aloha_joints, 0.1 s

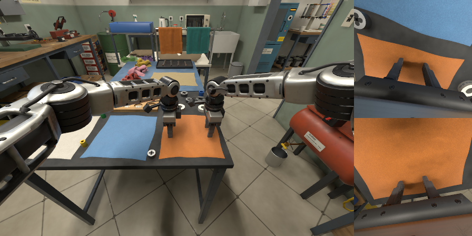R joints 96 19 -119 64 -72 68 -50, 555 -140 20, 0 0 -100, 100 2 0, 49. L joints 87 4 -103 52 95 -78 -41, 553 29 20, 0 0 -100, 100 2 0, 50. Torso joints 373. Base. Head 0 39. Camera 126 0 437, 78 0 -63, 0 -100 0
[1.517, 0.072, -1.791, 0.907, 1.666, -1.360, -0.724, 0.45, 1.680, 0.327, -2.082, 1.123, -1.258, 1.195, -0.877, 0.45, 0.373, 0.000, 0.000, 0.000, 0.000, 0.681]

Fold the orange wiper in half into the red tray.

[1.513, 0.070, -1.791, 0.903, 1.664, -1.358, -0.725, 0.45, 1.675, 0.326, -2.083, 1.121, -1.259, 1.192, -0.877, 0.45, 0.373, 0.000, 0.000, 0.000, 0.002, 0.681]
